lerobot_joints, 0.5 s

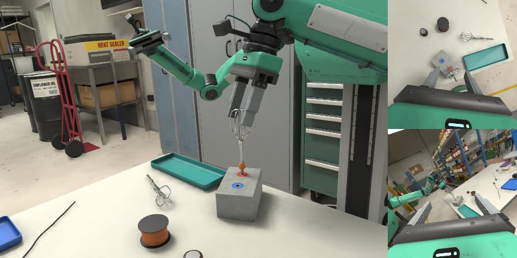R joints 35 42 4 92 -62 80 -33, 619 -345 331, 30 95 -7, 91 -31 -27, 110. L joints 69 27 -56 95 -121 97 34, 682 111 181, 34 -12 -93, -36 -93 0, 62. Torso joints 592. Camera 1069 521 329, -53 -79 -29, -81 58 -9
{"right_j1.pos": 35.5, "right_j2.pos": 42.5, "right_j3.pos": 3.7, "right_j4.pos": 92.4, "right_j5.pos": -62.0, "right_j6.pos": 80.0, "right_j7.pos": -32.8, "right_grip.pos": 100, "left_j1.pos": 68.7, "left_j2.pos": 27.0, "left_j3.pos": -55.8, "left_j4.pos": 95.1, "left_j5.pos": -121.4, "left_j6.pos": 97.3, "left_j7.pos": 33.8, "left_grip.pos": 56, "t1.pos": 591.8}

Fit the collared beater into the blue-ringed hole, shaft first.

{"right_j1.pos": 35.5, "right_j2.pos": 42.4, "right_j3.pos": 3.7, "right_j4.pos": 92.4, "right_j5.pos": -62.0, "right_j6.pos": 80.1, "right_j7.pos": -32.8, "right_grip.pos": 100, "left_j1.pos": 67.3, "left_j2.pos": 26.6, "left_j3.pos": -56.9, "left_j4.pos": 93.4, "left_j5.pos": -123.0, "left_j6.pos": 94.7, "left_j7.pos": 33.0, "left_grip.pos": 1, "t1.pos": 591.8}
